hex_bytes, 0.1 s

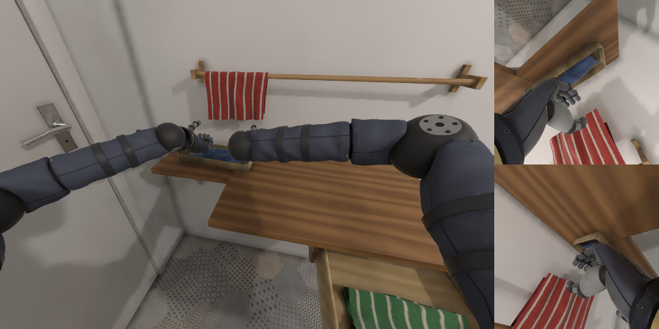R 23 255 582, 7 -20 98, 1 98 20, 35, tips 15 22 124, 21 72 125, 4 72 125, -12 73 122, -27 75 109. L -172 257 623, 16 -18 97, -3 -98 -18, 36, tips 15 -21 124, 21 -73 125, 4 -72 125, -12 -73 122, -27 -75 109. Base. Head 0 33. Camera 1219, 0 54 84, 100 0 0

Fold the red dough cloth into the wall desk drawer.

8188208738C78077FEA158008008008008008008008008008008008008008008007FD7E28717397FB7F19FA800800800800800800800800800800800800800800800800800800800800
